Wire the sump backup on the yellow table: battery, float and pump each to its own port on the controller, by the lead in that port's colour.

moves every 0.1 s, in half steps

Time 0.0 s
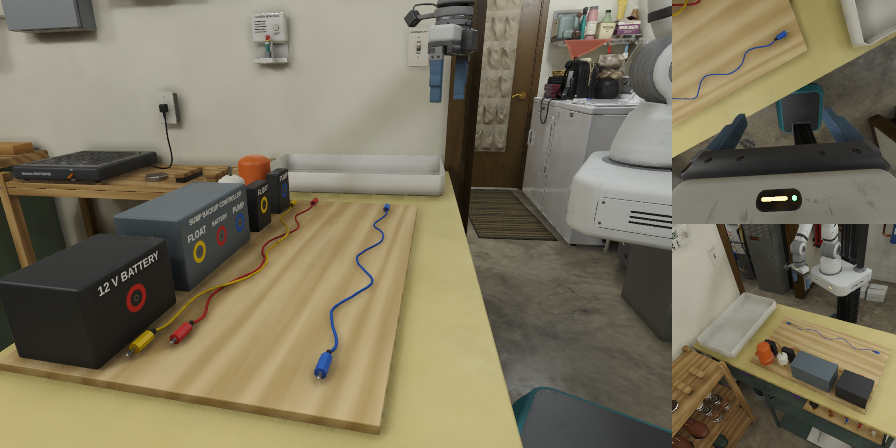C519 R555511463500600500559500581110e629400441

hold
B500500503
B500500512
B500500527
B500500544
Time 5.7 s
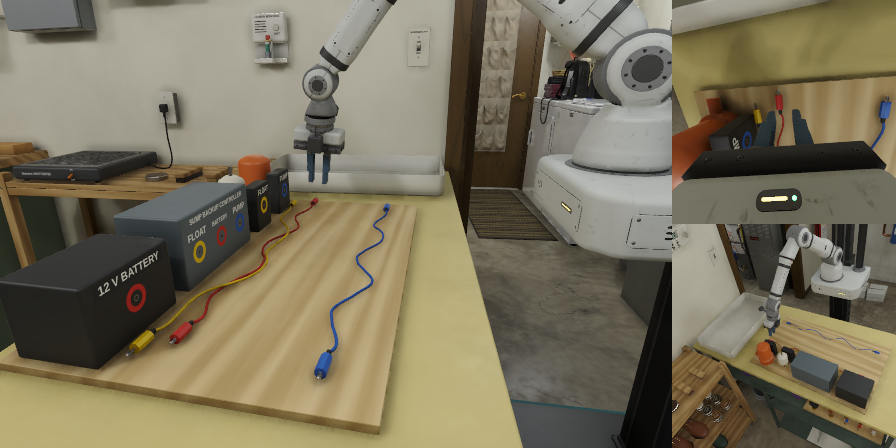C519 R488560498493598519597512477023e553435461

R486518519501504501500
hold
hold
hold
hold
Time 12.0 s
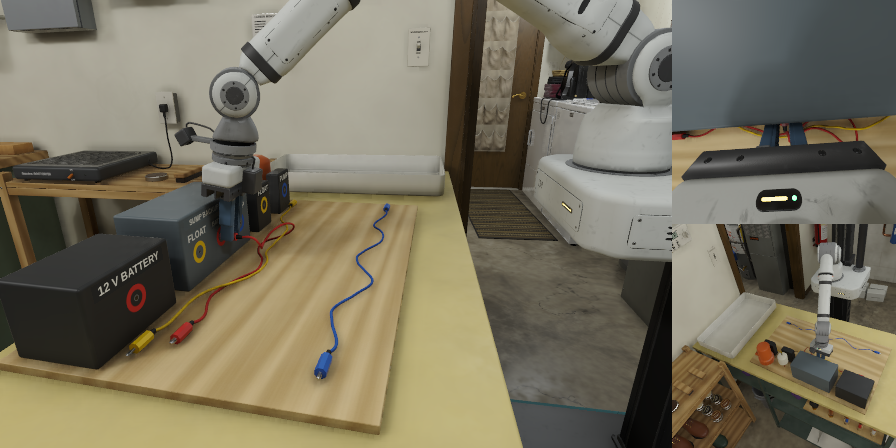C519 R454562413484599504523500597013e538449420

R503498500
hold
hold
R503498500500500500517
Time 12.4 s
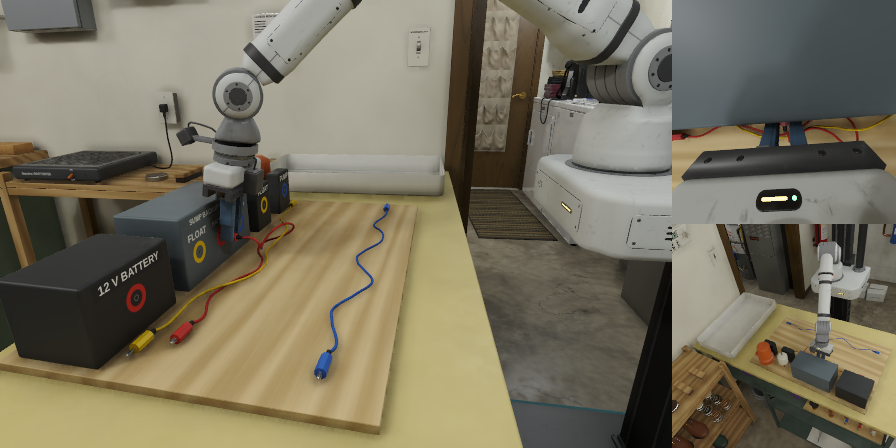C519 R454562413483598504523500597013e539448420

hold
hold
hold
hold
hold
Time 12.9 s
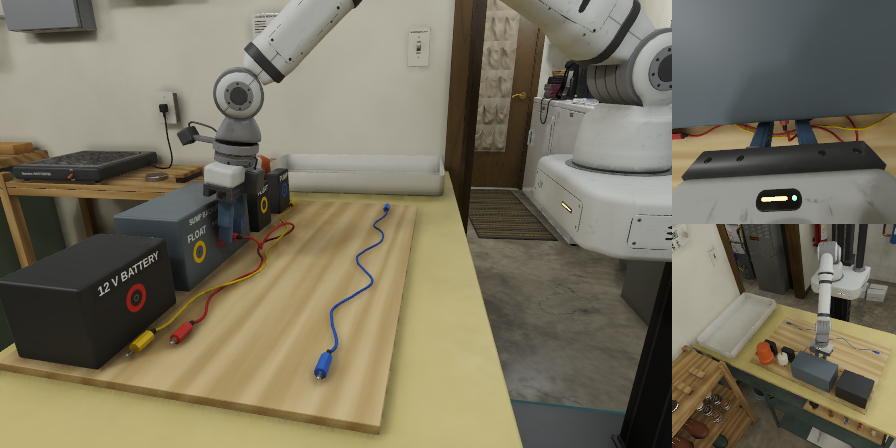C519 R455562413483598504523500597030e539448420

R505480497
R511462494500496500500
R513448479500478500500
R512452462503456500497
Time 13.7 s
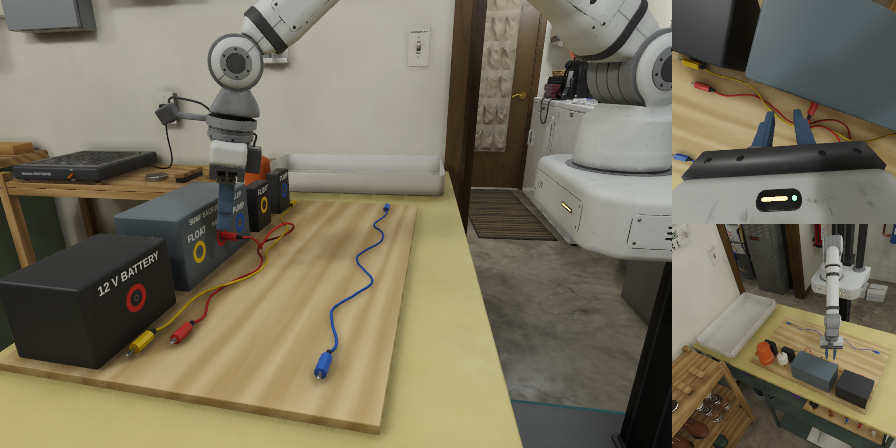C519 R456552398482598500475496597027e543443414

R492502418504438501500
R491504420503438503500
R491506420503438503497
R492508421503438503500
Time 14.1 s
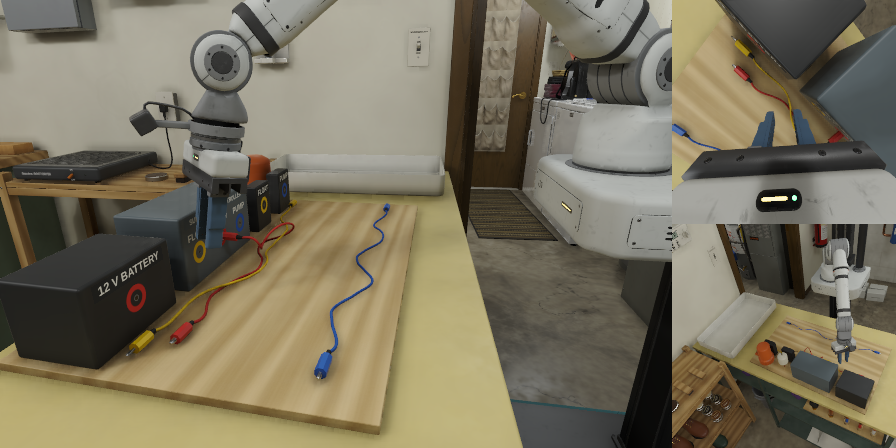C519 R455553383482598495441493581027e542446407

R494516420503438503500
R491522423502438504500
R491530428502440504500
R492532437502444504500
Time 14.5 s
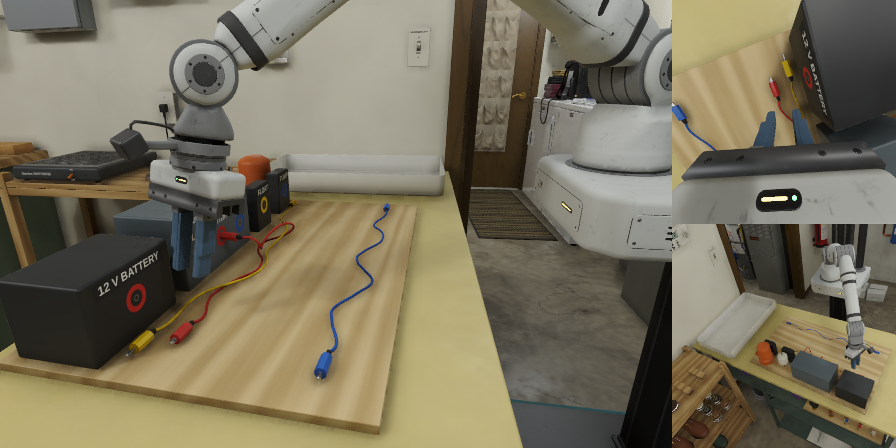C519 R454557366483598489411490544024e540454400

R496530451500458503500
R497522468500474503500
R498512485
hold
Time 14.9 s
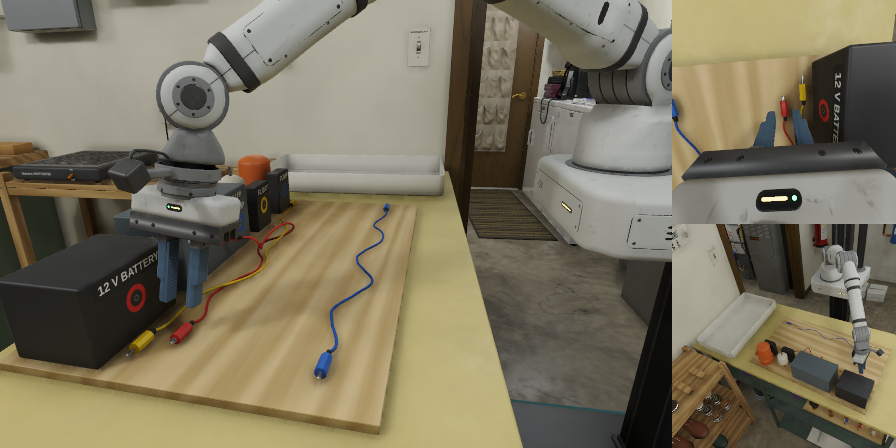C519 R453562358484598486404488524024e538460397

hold
hold
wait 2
R500512503
R499526504
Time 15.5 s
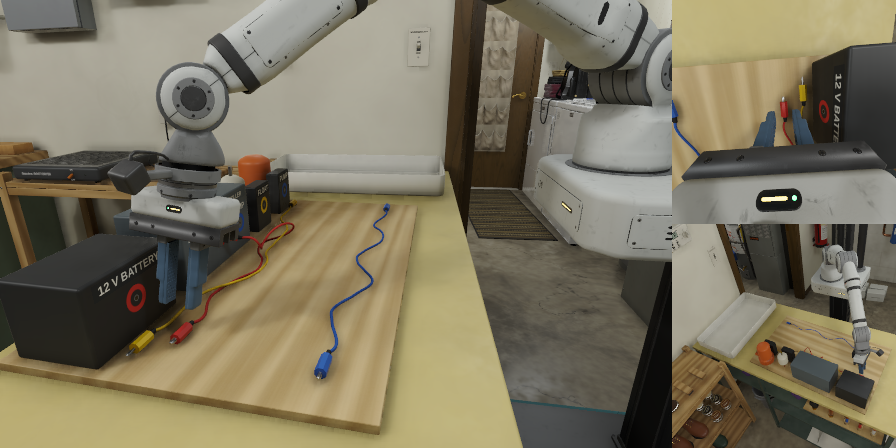C519 R453562358484598486404488524024e538460397

R496542504500498500500
R495546503
R496540502
R497528500
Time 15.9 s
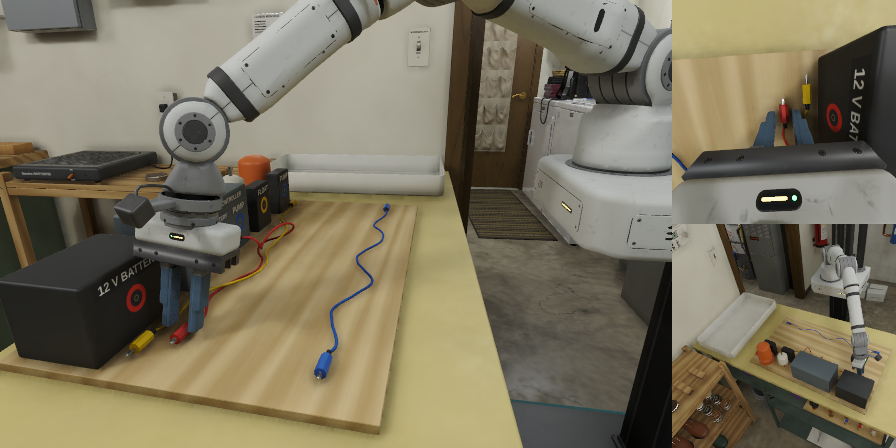C519 R452570359484598486403488523024e536466397

hold
R500504500
hold
R501498501500500500477
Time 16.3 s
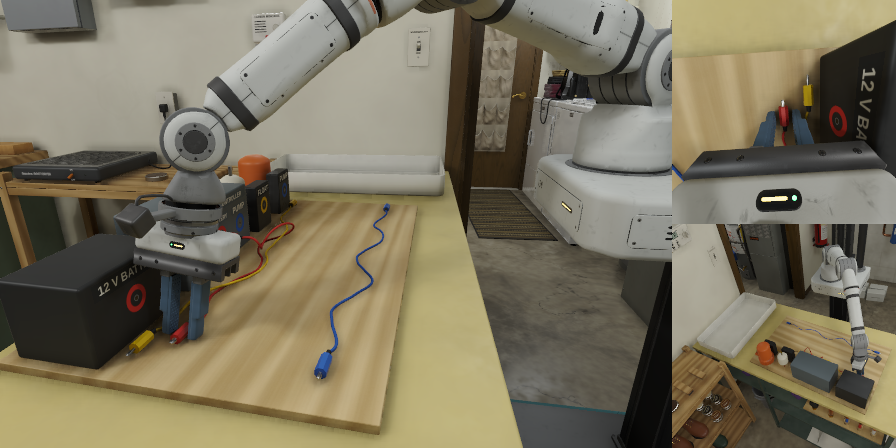C519 R452573359484598486403488523024e536467396

hold
R500498500
hold
hold
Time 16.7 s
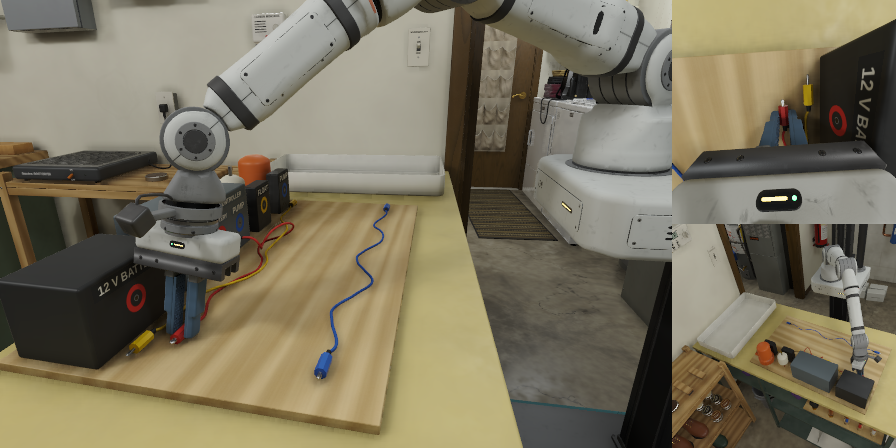C519 R452573359484598486403488523013e536467397

R500500500
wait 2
R500486500500504500500
R503474500499510499500
R503470500499528499500
R504478501498546496500
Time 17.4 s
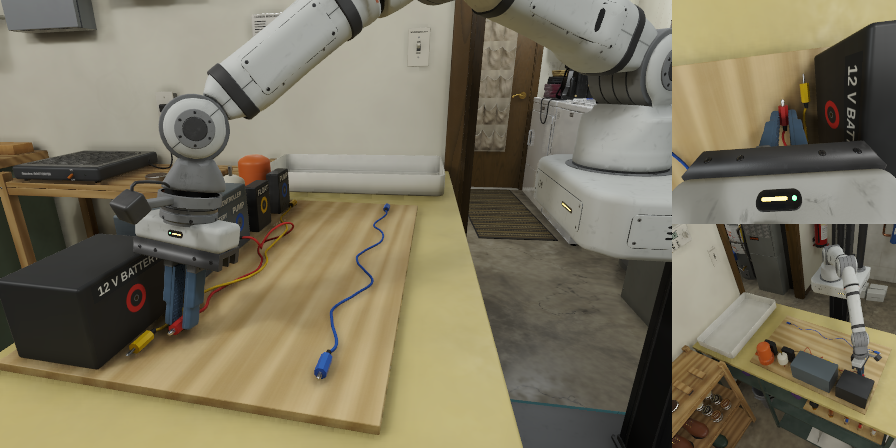C519 R452569359484598487406488531013e537464397

R503480500498558496500
R501480501498560496500
R501478501498562496500
R503478500498562496500
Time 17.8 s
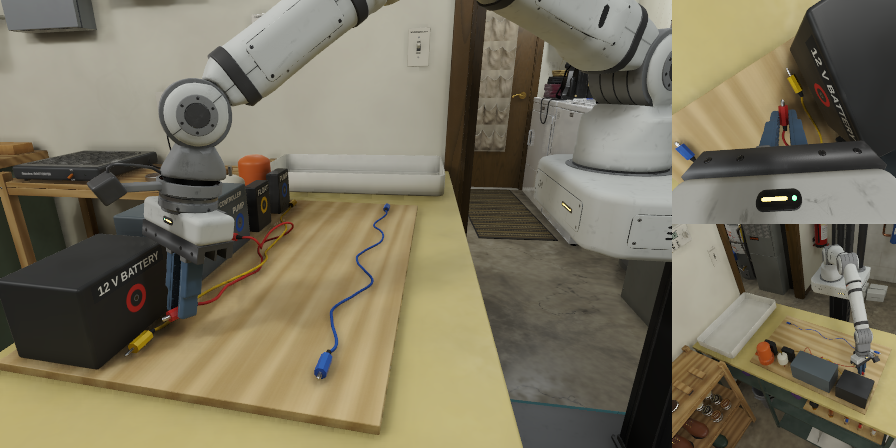C519 R452565359482598493426492567013e538462395

R503478500497562497500
R504478498497562497500
R505480497497564497500
R504484496496564499500
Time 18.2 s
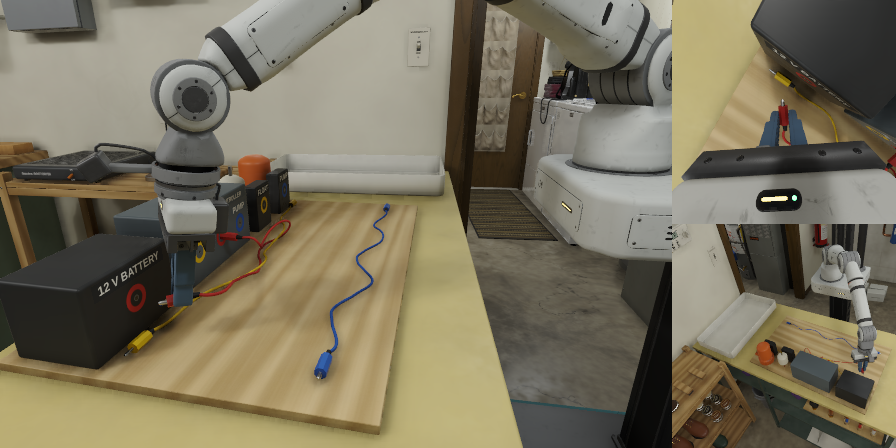C519 R453561359483598498461495592013e539461394

R498494496496562499500
R491504498496562499500
R484510500496560499500
R482508503494556500500
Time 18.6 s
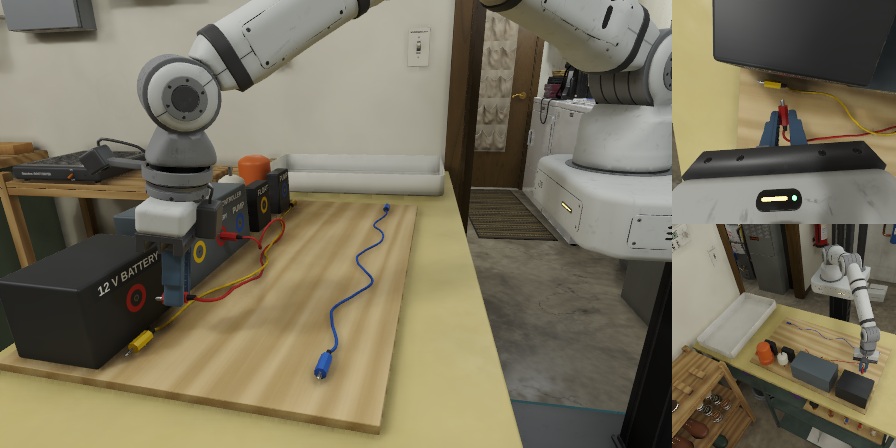C519 R452561358484599502499497600013e539464392

R482506505496540502500
R482506505499522501500
R486504504500508500500
hold
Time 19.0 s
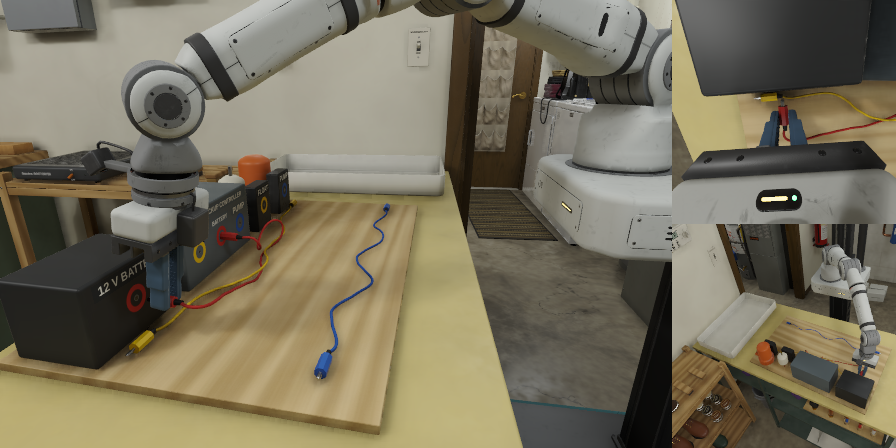C519 R448562359484599504523499597013e537469392

hold
hold
hold
R500500500500502500500
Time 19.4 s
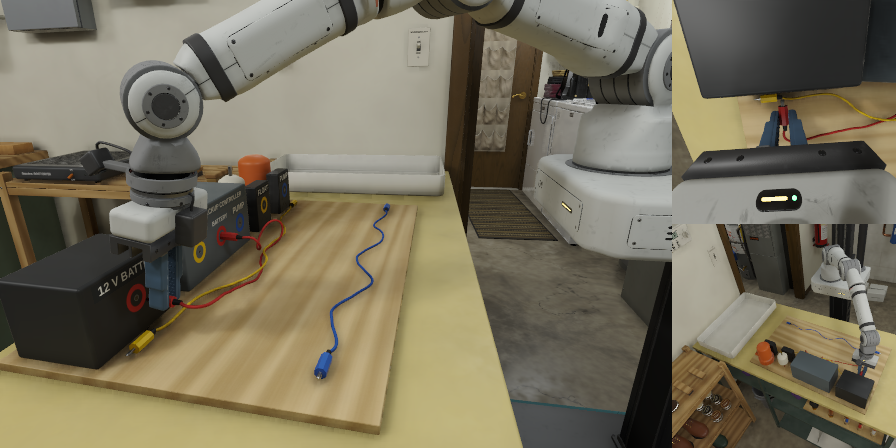C519 R448562359484599504523500597013e537470392

hold
hold
R493500502
R486500504
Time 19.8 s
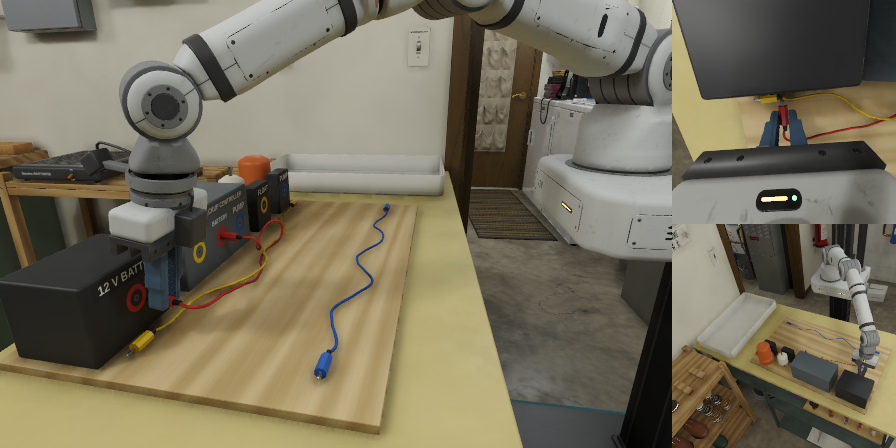C519 R448562359484599504524500597013e536470392

R479502506499502501500
R478500507499504501500
R478500507
R476498506
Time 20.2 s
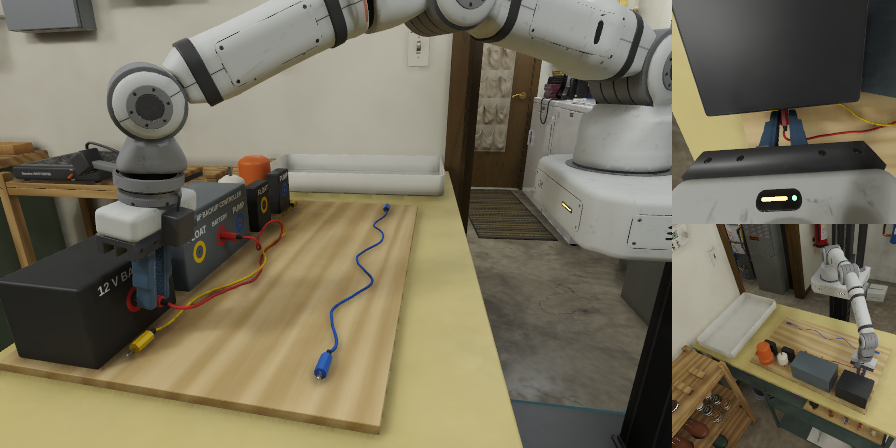C519 R444562360484599504525500597013e534476393

R475500507
R474500509
hold
hold
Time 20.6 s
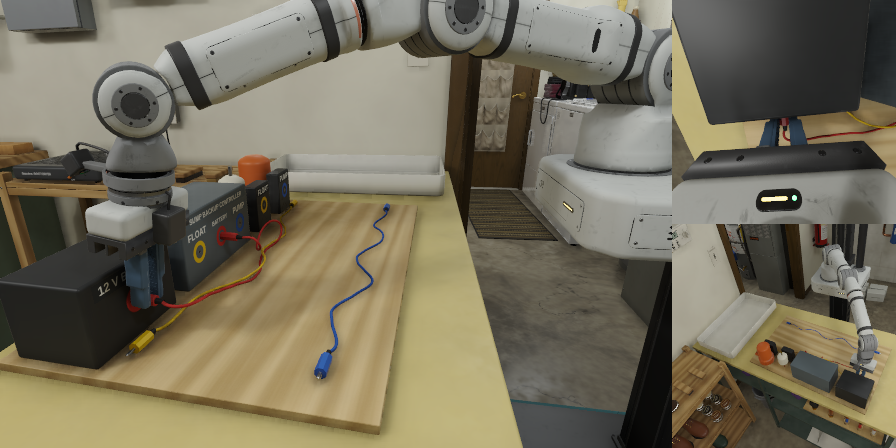C519 R442562360487599504525500597013e533482393

hold
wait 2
R485500505
R492500503
R499500501
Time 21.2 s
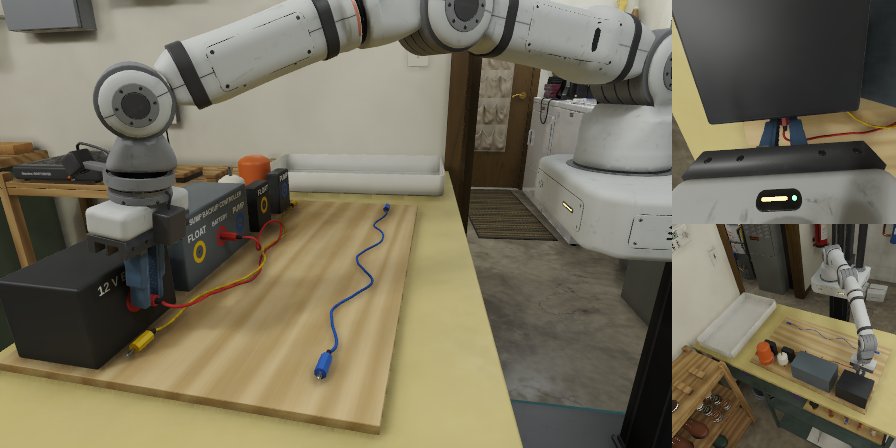C519 R442562360486599504525500597013e533480393

R503500500
hold
hold
hold
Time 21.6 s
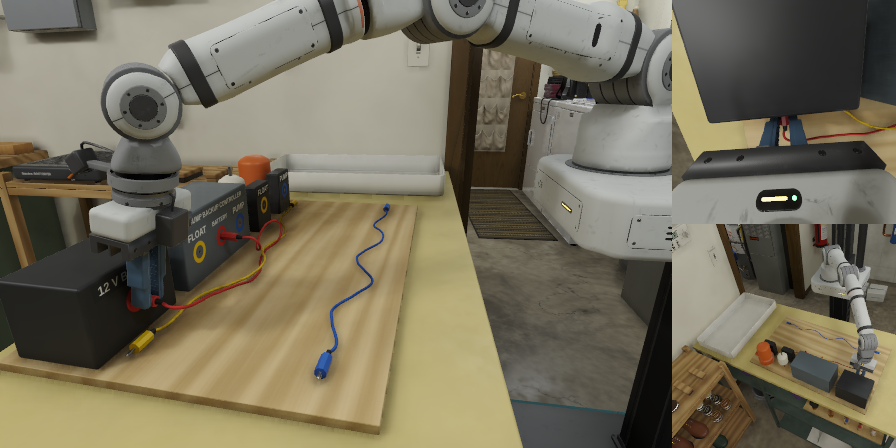C519 R442562360484599504525500597013e534477393

R503498500501500499516
hold
hold
hold
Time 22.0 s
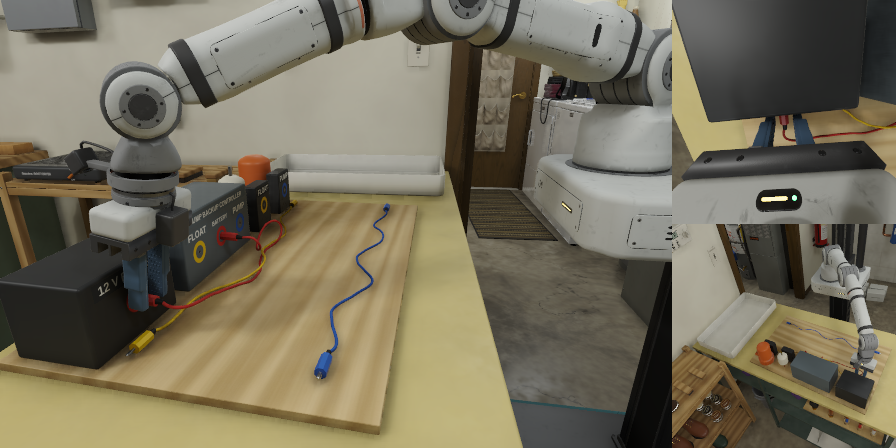C519 R443562360484599504525500597029e534477393

hold
hold
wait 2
R507482498
R511464497500494500500
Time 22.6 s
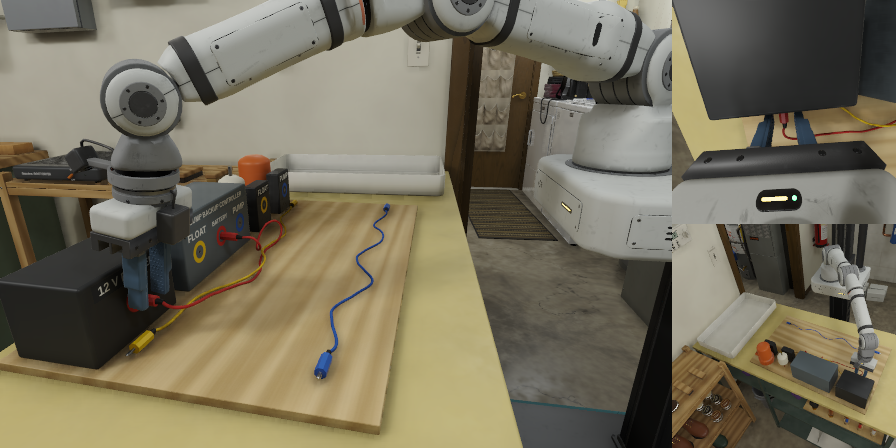C519 R443561360485599504525500597029e534476393

R511458497504476498500
R511472497508456494497
R508482494512442492500
R509482492514438494500
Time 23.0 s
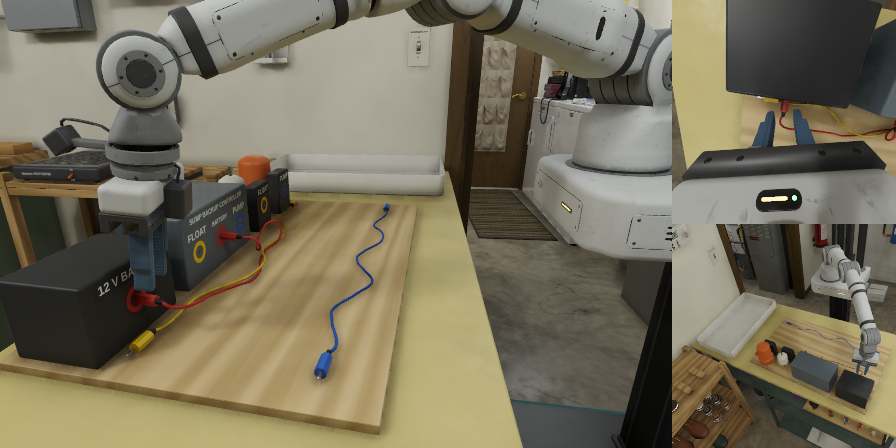C519 R445554359486599506493493600026e536472393

R511484491515438495497
R511490488517438496494
R508500485515436498500
R506508484516436500500
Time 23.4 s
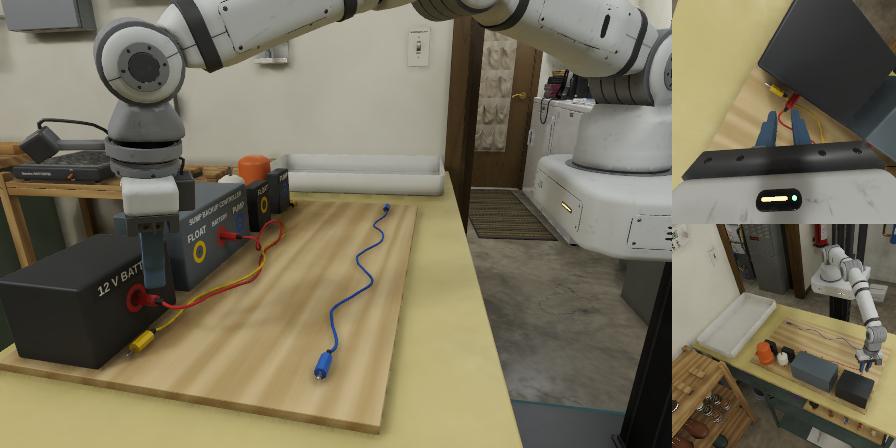C519 R447553357484598510451483586020e537471390

R501514487514438502500
R498518490516438503500
R495522493514438505500
R495522493513438506497
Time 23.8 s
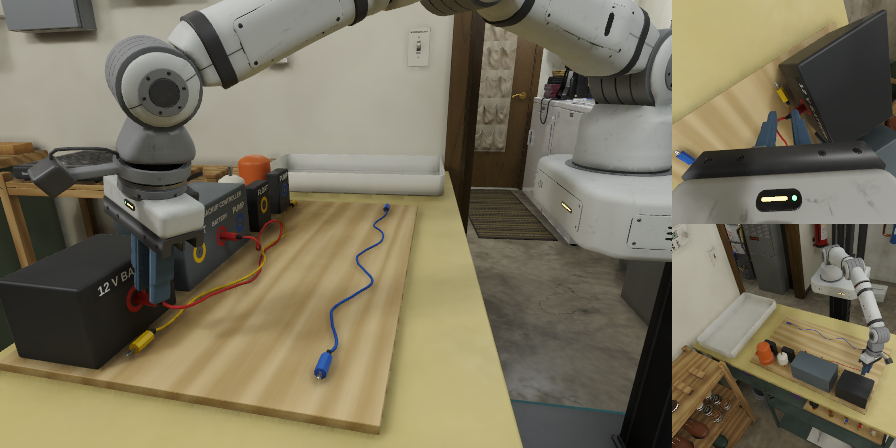C519 R447557355476596512421474555020e539469388

R495520493512440508500
R495520493510444509500
R497518495506458508500
R497516497503474505500
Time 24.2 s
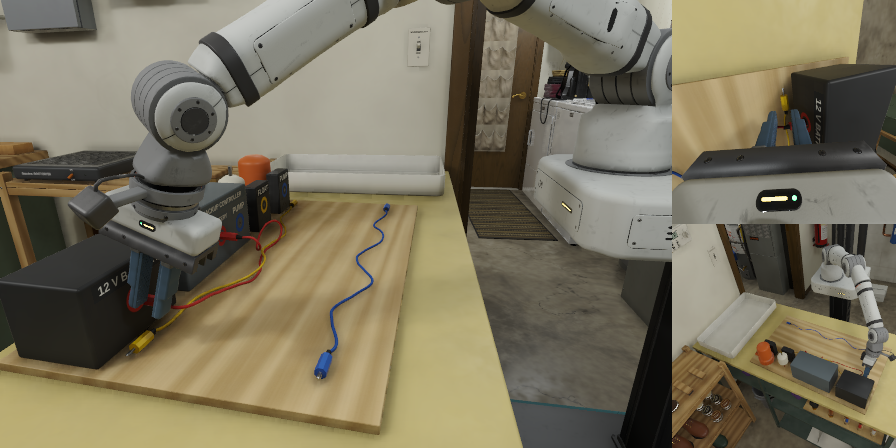C519 R446561353467594508409466523020e540466388

hold
R499504499
R500500500500500500500
hold
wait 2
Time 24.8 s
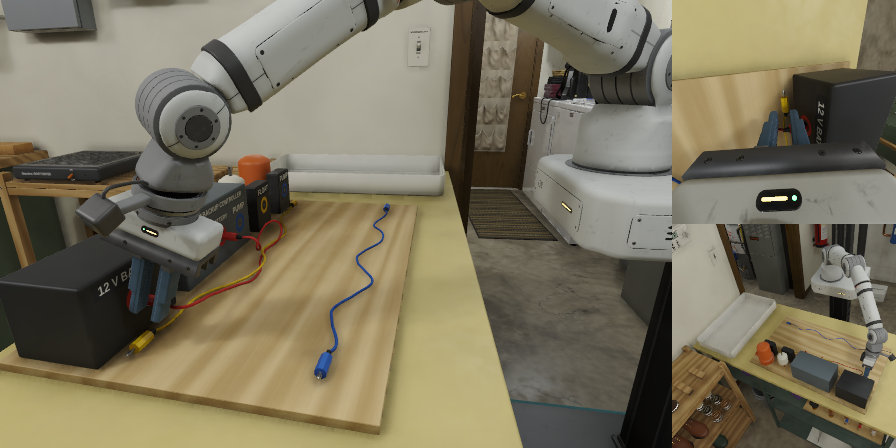C519 R446562353467594507408466521017e540466388

R495514503
R488530505
R483544507500498500500
R483542504
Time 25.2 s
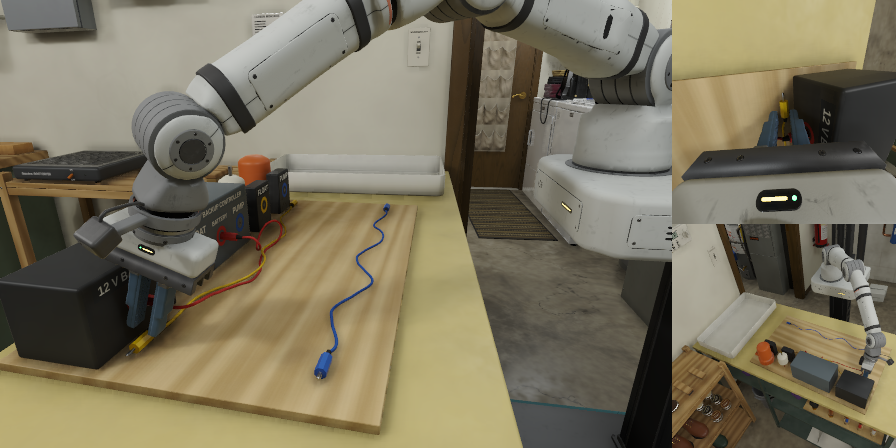C519 R443568354467594507408466520017e538471388

R487534502
R492522503
R496510502
hold
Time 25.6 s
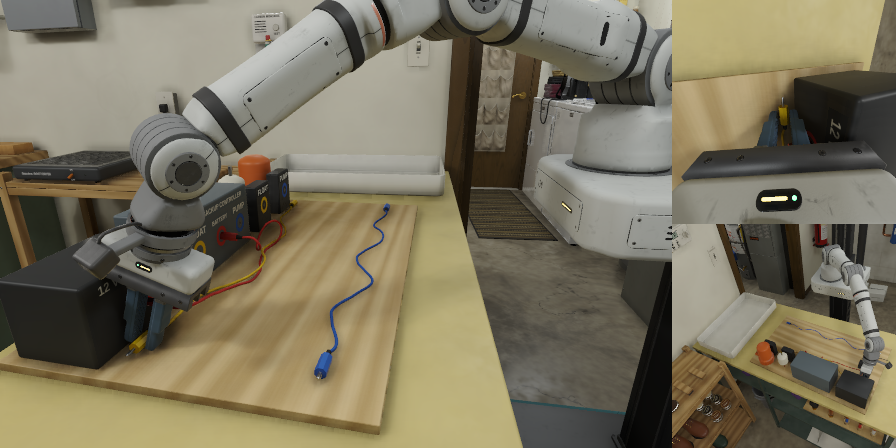C519 R442572355467594507408466520017e536477388

hold
R500500500500500500483
hold
hold
hold
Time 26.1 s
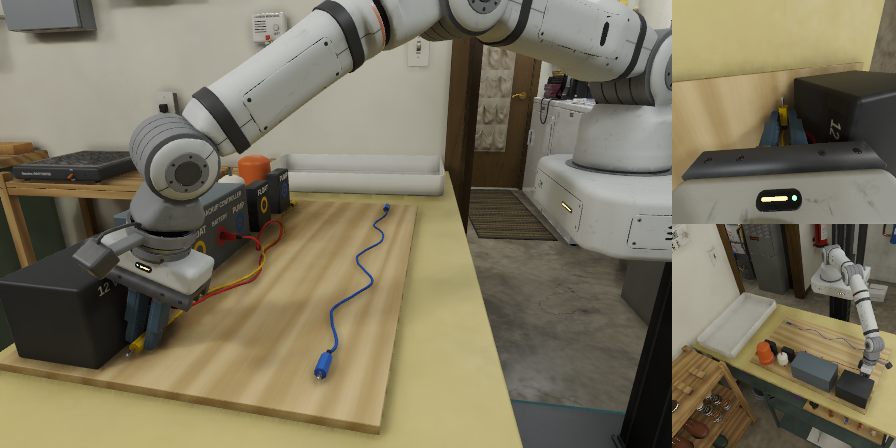C519 R442572355467594507408466520013e536477388

hold
hold
R509486490
R524472476
R554452460500506497500
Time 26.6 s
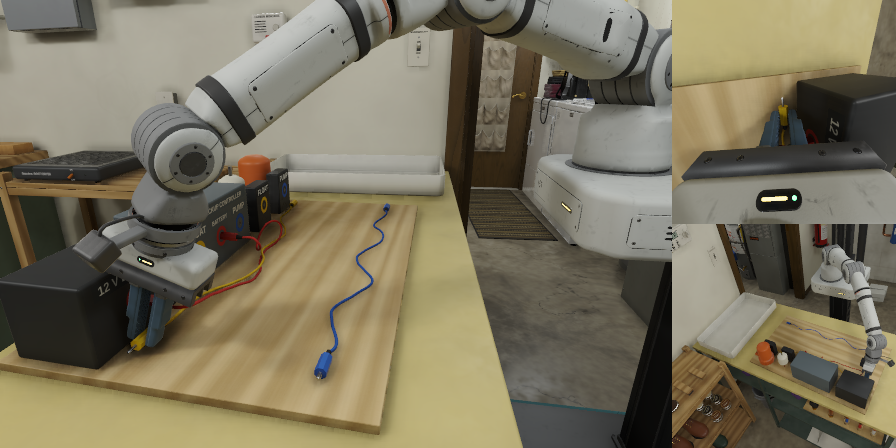C519 R445569352467594507408466520013e538474387

R584446454498510490500
R609448455495516485500
R627460463495520482500
R635468465494522479500
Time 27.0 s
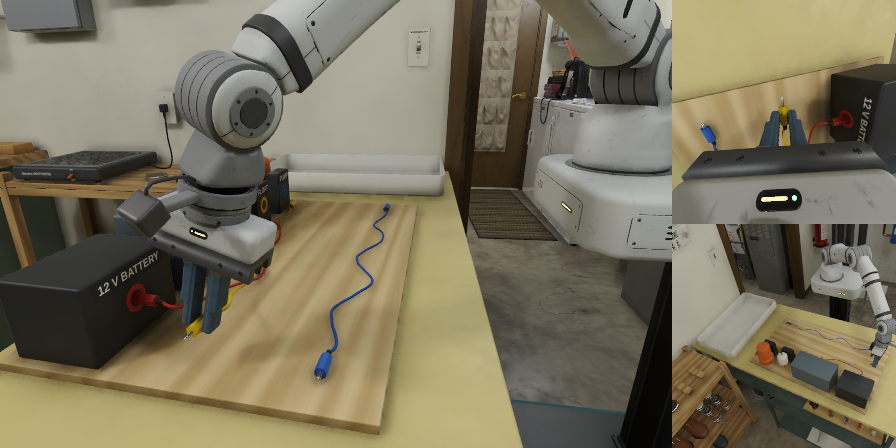C519 R467560344476597508408475532013e547457383

R634468466493522478500
R621472469493522481500
R609476474493518483500
R593480476494516486500
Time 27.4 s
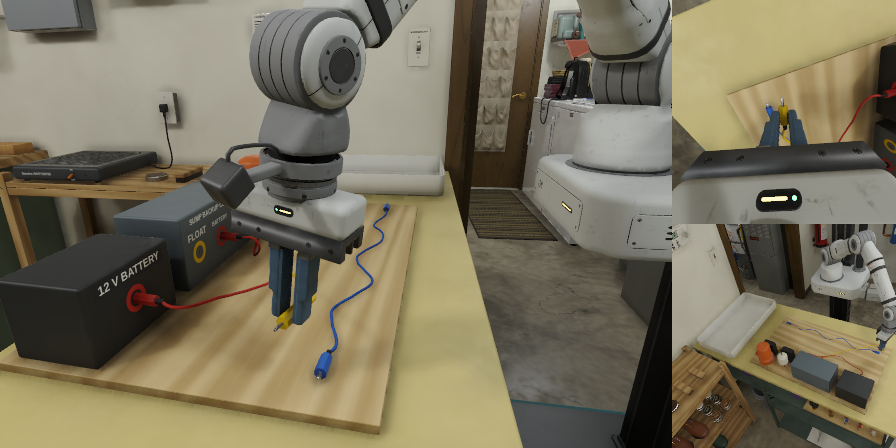C519 R488555338488599506411487544013e557443381

R582480479494514486500
R577480480494514486500
R574482480494512489500
R564484482494510492500
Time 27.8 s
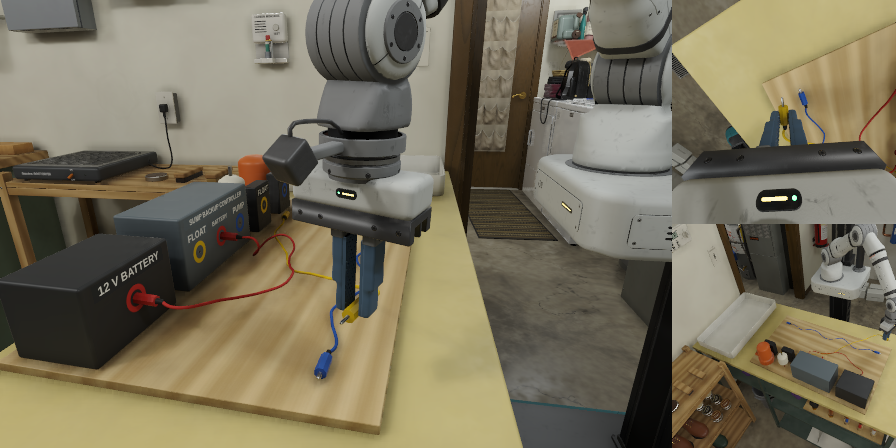C519 R504551334497600502415496552013e564436381

R552488487495508493500
R528494493
R510498498500502497500
hold
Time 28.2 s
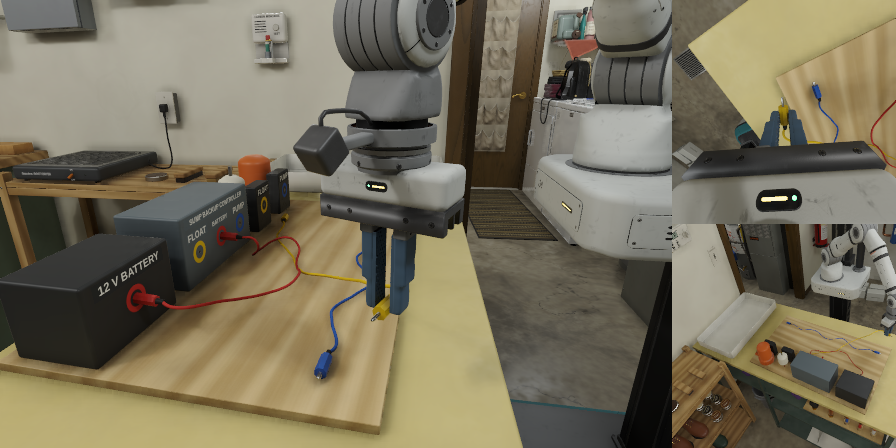C519 R511549333500600500417500556013e567433381

hold
hold
R490500515500504500500
R475502534500510500500
R456506562500526500500
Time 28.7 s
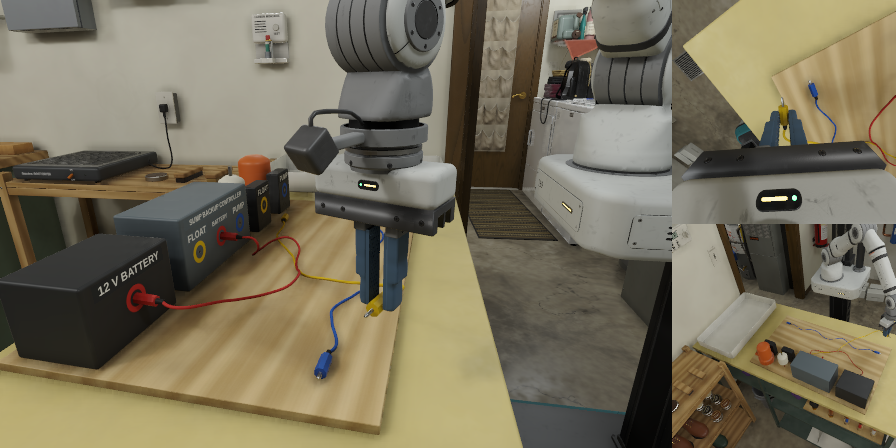C519 R510549334500600500418500557013e565433383

R440508583500540500500
R431508596500552500500
R425508602500556500500
R424510604501556501500
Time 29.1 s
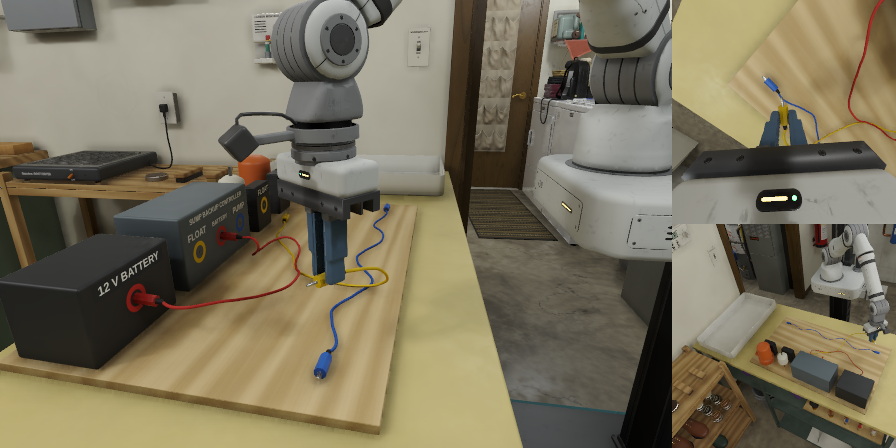C519 R495551354501600500442501581013e558435391

R424510604503556500500
R425510602501556499500
R424508604500556500500
R423510602501556501500
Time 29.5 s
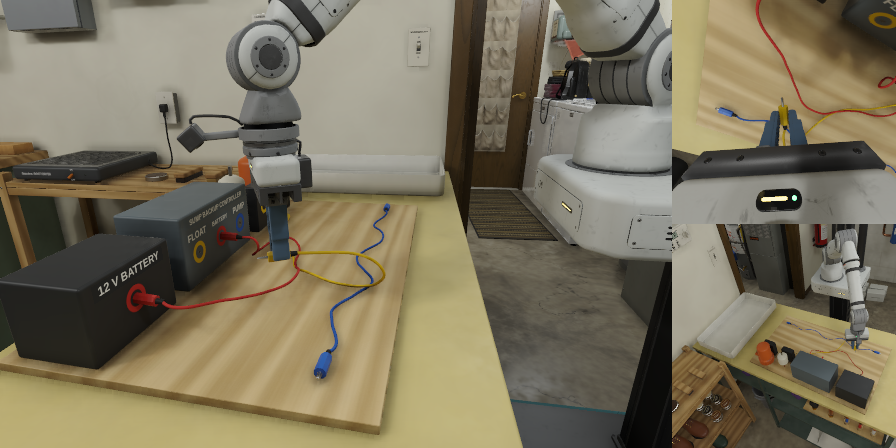C519 R479553374502600500478500597013e549439402

R419516597501556501500
R417528581500554500500
R418536566500550500500
R436534542500534500500
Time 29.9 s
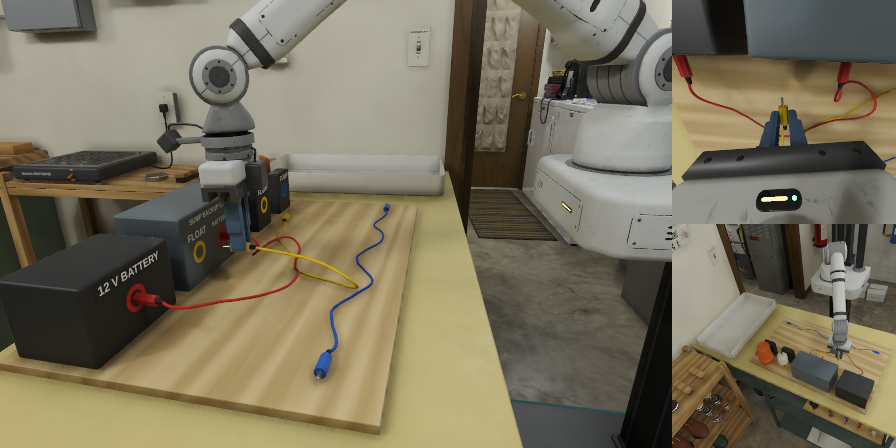C519 R463558391502600499515500599013e539451411

R456526522501518501500
R479512508501508501500
R493504502
hold
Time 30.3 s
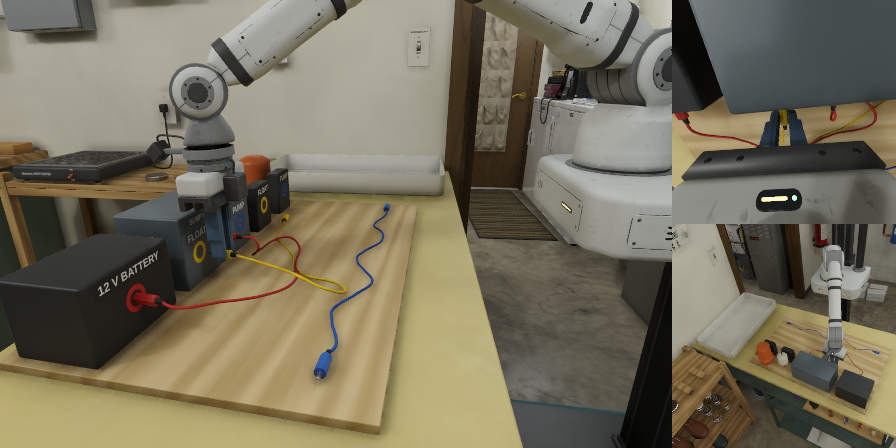C519 R457562394502600500524500597013e535457412

hold
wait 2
R493498502
R485498502
R479500506499498501500
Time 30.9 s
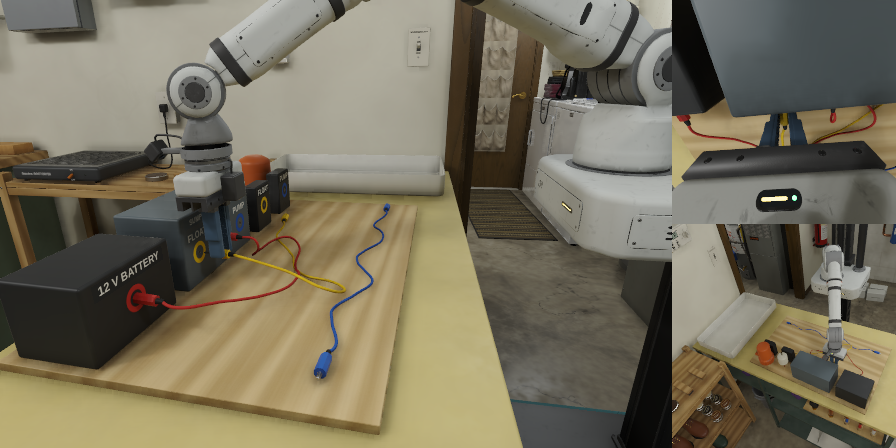C519 R455562394502600500524500597013e534459412

R476500506
R478498507
R472500507
R473502506
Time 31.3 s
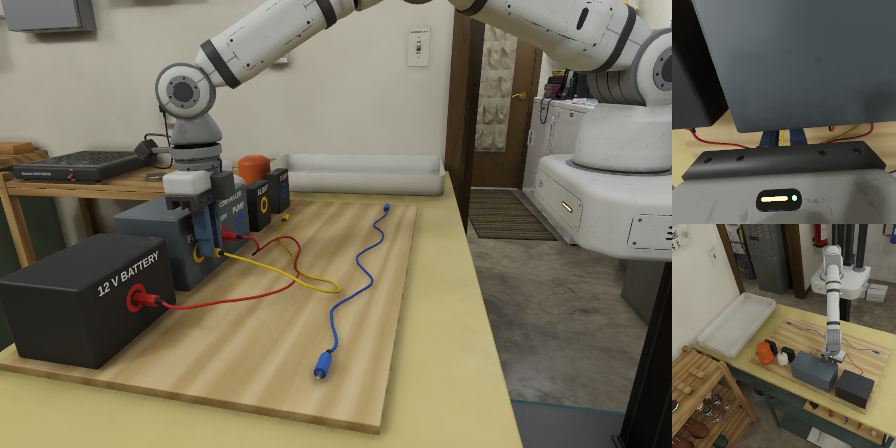C519 R452562395502600500523500597013e533463413

R473502506
R478502504
hold
hold
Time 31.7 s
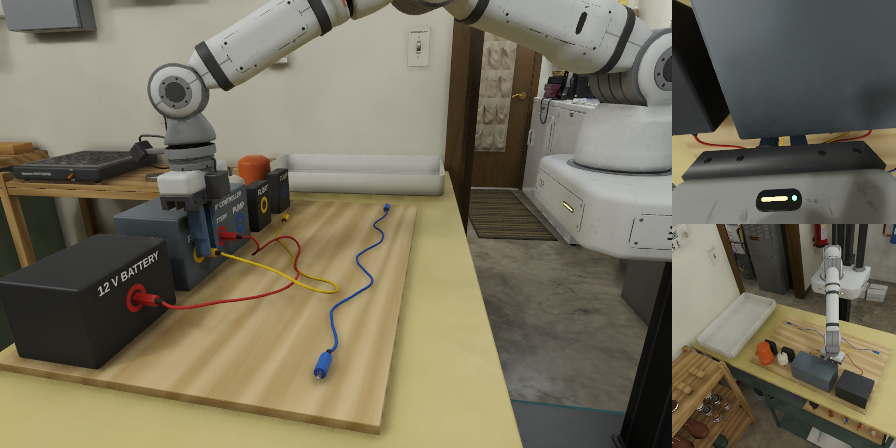C519 R450562396504600499523500597013e531466413

hold
hold
R487500502
R492500501
R499500499
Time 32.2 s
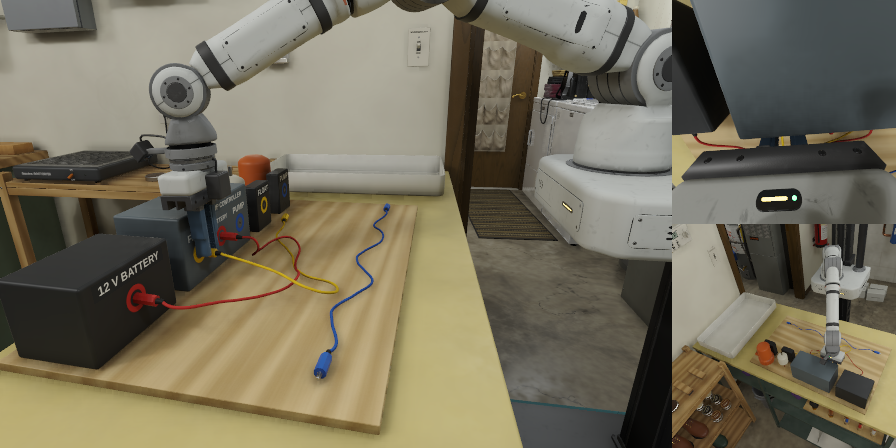C519 R450562396503600499523500597013e532465413

R503498497
hold
hold
R503498497
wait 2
R503498497500500500516
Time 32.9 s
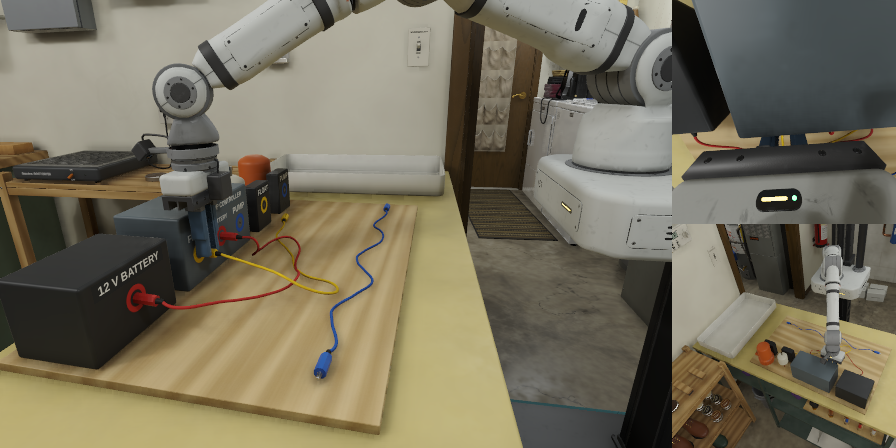C519 R450562396501600500524500597013e532463413

hold
hold
hold
hold
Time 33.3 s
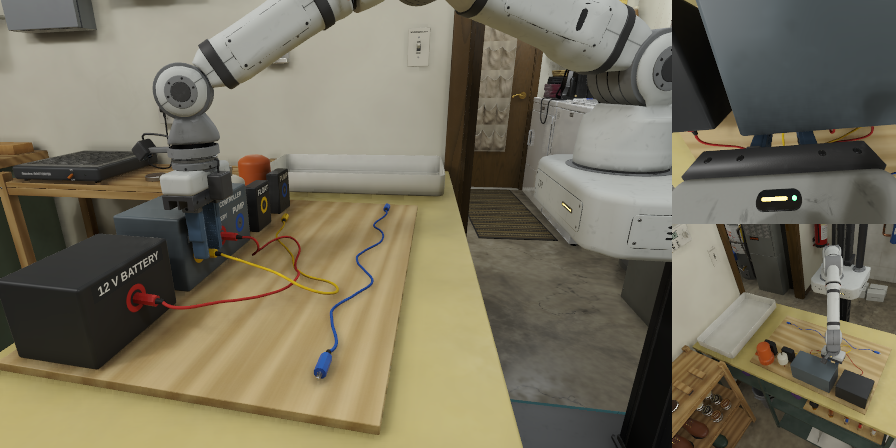C519 R451562395501600500523500597029e533463413

R501500501
hold
hold
hold
R506484500
